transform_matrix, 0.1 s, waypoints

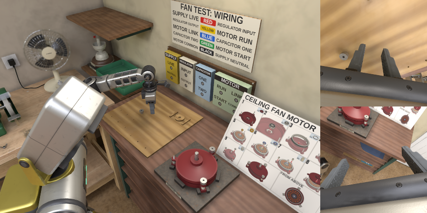R 269 -259 263, 66 47 -59, 74 -52 42, 110. L 411 441 92, 0 0 -100, -24 -97 0, 34. Base. Camera 267 -515 831, 15 78 -60, 97 -24 -7
right matrix: 0.112 0.744 0.659 0.269 0.717 -0.520 0.465 -0.259 0.688 0.420 -0.592 0.263; gripper: 0.110
left matrix: 0.970 -0.243 0.003 0.411 -0.243 -0.970 -0.002 0.441 0.004 0.001 -1.000 0.092; gripper: 0.034
base: 0.000 0.000 0.000

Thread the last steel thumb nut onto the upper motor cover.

right matrix: 0.112 0.744 0.659 0.269 0.717 -0.520 0.465 -0.260 0.688 0.420 -0.592 0.263
left matrix: 0.989 -0.150 0.003 0.398 -0.150 -0.989 -0.001 0.465 0.003 0.000 -1.000 0.089
